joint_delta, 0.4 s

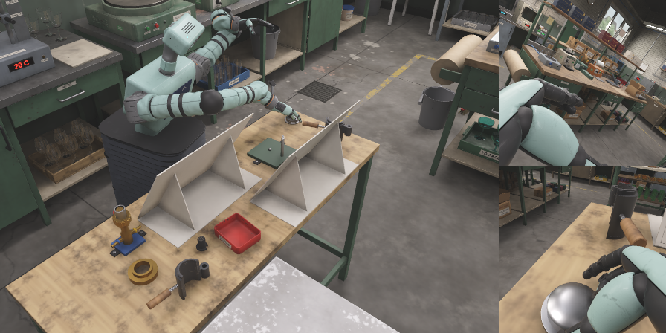R joints 124 21 -94 81 -143 67 -62, 617 180 19, 18 57 -80, 95 -30 0, 51, tips 13 -3 104, 13 83 105, 5 37 62. L joints 8 102 74 142 -148 111 -68, 421 296 334, 88 -43 -20, -45 -89 -6, 81, tips 13 10 103, 18 -89 104, 3 -89 105. Torso joints 105. Base. Camera 1140 -1339 1000, -34 71 -62, 90 43 0

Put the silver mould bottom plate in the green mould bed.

R499501499503498500502497t500503500i500496500m500500500 B500500500
